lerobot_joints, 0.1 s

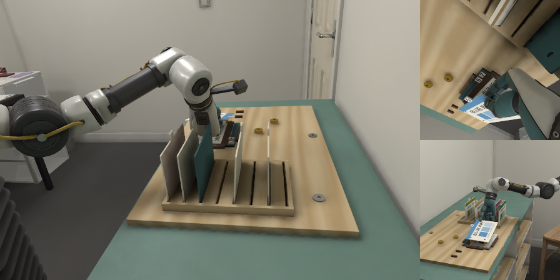R joints 69 -12 46 20 -83 136, 751 2 97, 54 79 -29, -17 -24 -96, 0, tips 13 41 123, 19 53 125, 4 54 125, -10 43 56, -22 41 51. Torso joints 255. Base. Camera 478 -728 404, 29 86 -43, 93 -35 -9
{"j1.pos": 68.5, "j2.pos": -12.0, "j3.pos": 45.8, "j4.pos": 19.9, "j5.pos": -82.9, "j6.pos": 135.8, "grip.pos": 0, "thumb_x.pos": 12.6, "thumb_y.pos": 41.4, "thumb_z.pos": 123.4, "index_x.pos": 19.4, "index_y.pos": 53.1, "index_z.pos": 124.7, "middle_x.pos": 4.2, "middle_y.pos": 53.6, "middle_z.pos": 124.5, "ring_x.pos": -10.1, "ring_y.pos": 43.0, "ring_z.pos": 56.2, "little_x.pos": -21.7, "little_y.pos": 41.5, "little_z.pos": 51.0, "t1.pos": 255.3, "forward.pos": 0.0, "left.pos": 0.0, "turn_left.pos": 0.0}

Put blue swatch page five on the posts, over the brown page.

{"j1.pos": 69.0, "j2.pos": -12.0, "j3.pos": 44.1, "j4.pos": 19.8, "j5.pos": -82.2, "j6.pos": 135.6, "grip.pos": 0, "thumb_x.pos": 17.4, "thumb_y.pos": 73.1, "thumb_z.pos": 106.7, "index_x.pos": 19.8, "index_y.pos": 36.4, "index_z.pos": 117.0, "middle_x.pos": 5.3, "middle_y.pos": 41.1, "middle_z.pos": 117.9, "ring_x.pos": -10.4, "ring_y.pos": 42.9, "ring_z.pos": 56.0, "little_x.pos": -21.2, "little_y.pos": 41.2, "little_z.pos": 51.2, "t1.pos": 255.3, "forward.pos": 0.0, "left.pos": -0.1, "turn_left.pos": 0.0}
